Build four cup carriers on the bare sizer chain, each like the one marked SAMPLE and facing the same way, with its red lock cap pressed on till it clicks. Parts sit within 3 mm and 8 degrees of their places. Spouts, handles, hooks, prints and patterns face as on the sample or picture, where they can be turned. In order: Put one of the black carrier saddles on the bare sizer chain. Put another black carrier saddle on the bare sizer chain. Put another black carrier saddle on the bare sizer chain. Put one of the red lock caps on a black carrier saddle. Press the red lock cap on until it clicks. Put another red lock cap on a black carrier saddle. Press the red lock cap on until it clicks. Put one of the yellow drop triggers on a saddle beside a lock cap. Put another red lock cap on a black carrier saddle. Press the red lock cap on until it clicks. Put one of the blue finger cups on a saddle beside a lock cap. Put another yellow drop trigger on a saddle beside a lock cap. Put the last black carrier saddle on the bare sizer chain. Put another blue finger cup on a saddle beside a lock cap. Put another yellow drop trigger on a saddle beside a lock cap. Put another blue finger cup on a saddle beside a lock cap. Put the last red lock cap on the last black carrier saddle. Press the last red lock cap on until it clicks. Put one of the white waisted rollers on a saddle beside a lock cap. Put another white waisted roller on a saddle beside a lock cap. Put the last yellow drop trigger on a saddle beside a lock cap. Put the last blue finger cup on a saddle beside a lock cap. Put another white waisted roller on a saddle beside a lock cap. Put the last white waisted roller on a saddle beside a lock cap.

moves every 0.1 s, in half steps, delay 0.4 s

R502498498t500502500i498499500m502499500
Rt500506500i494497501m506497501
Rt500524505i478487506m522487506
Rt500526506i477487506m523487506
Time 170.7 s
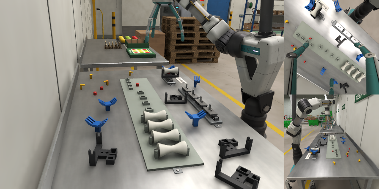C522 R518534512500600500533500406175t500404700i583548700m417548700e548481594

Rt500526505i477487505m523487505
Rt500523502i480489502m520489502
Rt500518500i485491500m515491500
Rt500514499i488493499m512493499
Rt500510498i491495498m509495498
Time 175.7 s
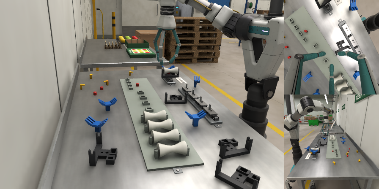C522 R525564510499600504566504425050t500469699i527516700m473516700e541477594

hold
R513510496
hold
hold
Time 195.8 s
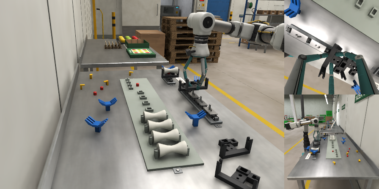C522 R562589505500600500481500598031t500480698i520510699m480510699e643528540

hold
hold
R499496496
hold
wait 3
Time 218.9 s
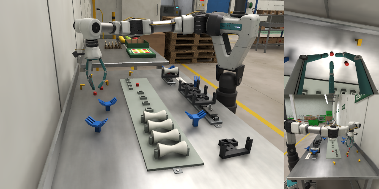C522 R439598524501600501518499598027t500480699i517510700m483510699e488531599

hold
hold
R504496501
R506496503
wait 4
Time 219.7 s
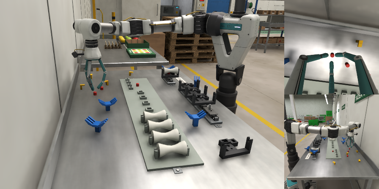C522 R438598524500600500518500598027t500480699i517510700m483510699e488531598

R502500502500520500500
R501506504500538500500
R501520504500540500500
R502530502500530500500
R504532501500518500500
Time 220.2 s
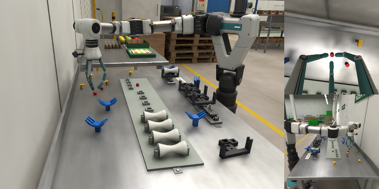C522 R439598524500600500518500598027t500480699i517510700m483510699e488532599

R504528501
R504518501
hold
hold
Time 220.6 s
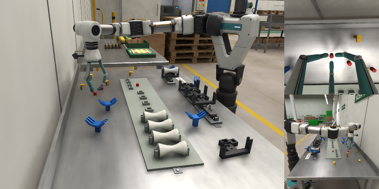C522 R438601525500600500536500593027t500480699i517510700m483510699e488533599

hold
hold
Rt500505500i495497500m504498500
hold
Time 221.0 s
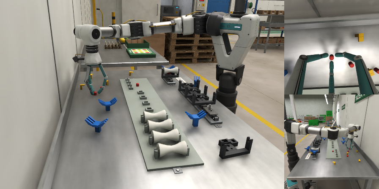C522 R438605525500600500539500592027t500480699i517510700m483510699e489534599

Rt500505500m504498500
Rt500505500i495497500m504498500
Rt500505500m504498500
Rt500501500i499500500m500499500
Rt500504498i494497497m505497497
Rt500508497i489493495m511494496
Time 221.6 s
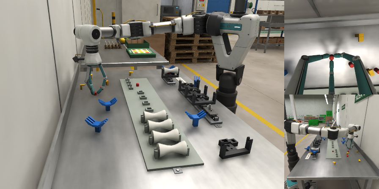C522 R438605525500600500539500592016t500486699i513507700m487507699e489535599

R506488499t500508497m511494496
R508470499500498500500
R529454497500490502500
R558446494500478502500
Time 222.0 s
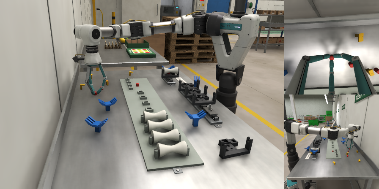C522 R438605525500600500539500592013t500488699i511507699m488507699e489535599

R593448490500462500500i490495496
R622452489500446500500
R639456486500430498500
R647460485500420498500
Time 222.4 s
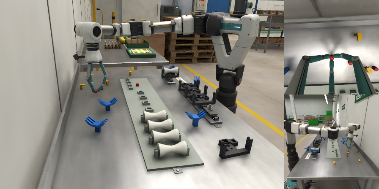C522 R440601524500600500536500593012t500488699i511506699m488507699e488533600

R649462485500410498500
R651464486500404498500
R647466485500400498500
R644468487500398498500e499490494
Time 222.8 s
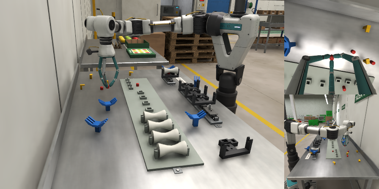C522 R458594522499600500508500600012t500488699i511506699m488507699e488532605

R641470486500398500500
R639472486500396500500
R637476485502396498500
R637478485502396498500
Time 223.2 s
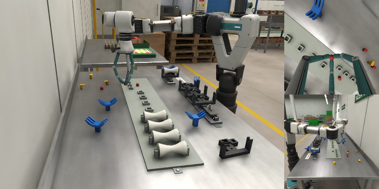C522 R481588520500600500458500591012t500488699i511506699m488507699e488531607

R637480485502398498500
R641480486500398500500e501494447
R644480487500398500500e502474441
R648482487500398500500e504470434
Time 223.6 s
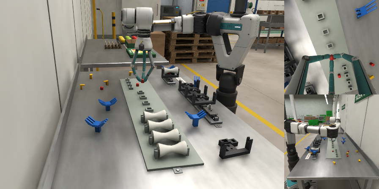C522 R502584517499600500416500554012t500488699i511506699m488507699e488530604

R651486486502402498500e508476418
R653490486502406498500
R649502485502416498500
R643516484500428498500
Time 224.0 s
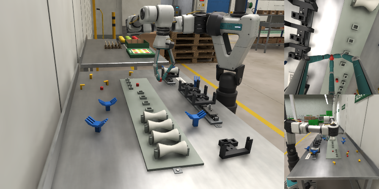C522 R523582515499600500400499502012t500488699i511506699m488507699e488528595

R624532487500444498500
R593540492500462498500
R560536496500476500500
R531522499
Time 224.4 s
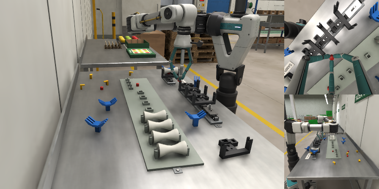C522 R546581513499600500411499454012t500488699i511506699m488507699e490525580

R514510500
hold
hold
hold
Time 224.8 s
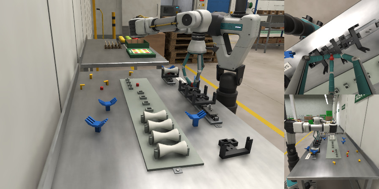C522 R560586511499600500423500436012t500488699i511506699m488507699e494528567

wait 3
R502500498
Rm511494496
hold
hold
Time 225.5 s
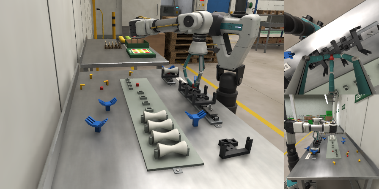C522 R561588511499600500424500435012t500488699i511506699m488507699e494529567

R504504501
R504510501502502502500
R504514501
R504514501
R504516501499500504500
R504516499
R504516499501500506500
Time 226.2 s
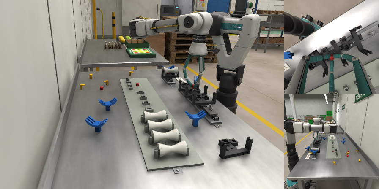C522 R561589511499600500424500435012t500488699i511506699m488507699e494529566

R504512499
R504508499
hold
hold
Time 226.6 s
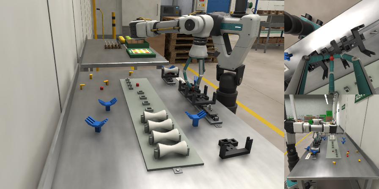C522 R561591511497600501424498435012t500488699i511506699m488507699e495531566

hold
hold
R504498501500498500500t500503499i495498498m506497498
Rt500499500i500500501m501500500
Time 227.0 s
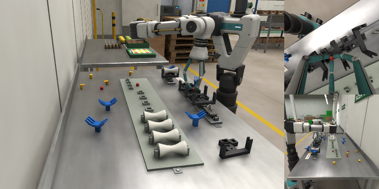C522 R561593511496600501424498436012t500488699i510506699m488507699e495531564

Ri501500500m499500500
R502496498t500498500i501501500m499501500
R502488498t500498500i502501499m498501500
R502480500t500497500i502501500m498501500
R500476500499502496500i503501500
R498476502497502491500t500498500
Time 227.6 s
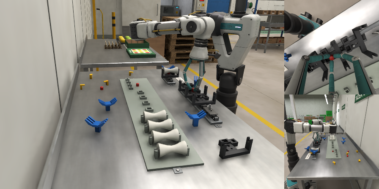C522 R561593511496600501424498435015t500487699i512507700m487508700e495531564

R498482500
Rt500499500
hold
hold
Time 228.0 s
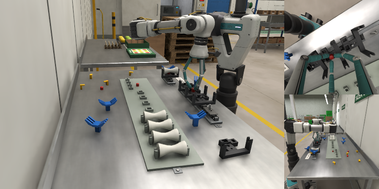C522 R561590511497600501424498435021t500484699i514508699m485509700e495530564

hold
Rt500502501i498499501m502499501
hold
Rt500502501m502499501
Rt500502501i497498500m503498500
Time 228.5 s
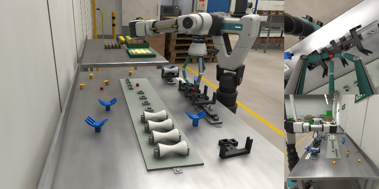C522 R561589511500600500424500436022t500483699i515509699m485509700e494530567

Rt500503500i497498500m504498500
Rt500504500i497498500m504498500
Rt500505499i496498499m504498499
Rt500504499i496498499m505497499
Rt500505499i496498499
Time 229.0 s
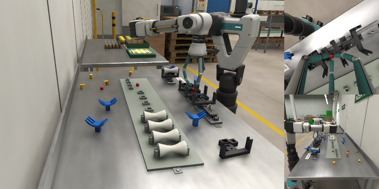C522 R561589511500600500424500436017t500485700i513507700m487507701e494530567

hold
Rt500502500
hold
hold
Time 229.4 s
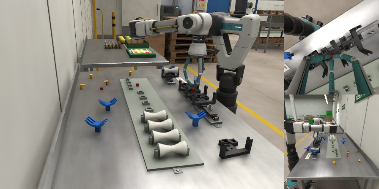C522 R561589511500600500424500436006t500490700i508505700m492505700e494530567

R502504500
R502512502
R504524503
R504530501
R504534501
R504540499500498498500i499499500
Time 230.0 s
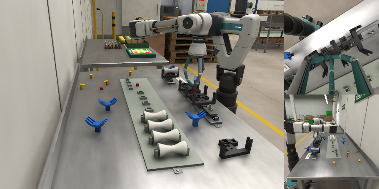C522 R561589511500600500424500436001t500493700i506504699m494504700e494530567

R502540498
R502542498
hold
R502540498
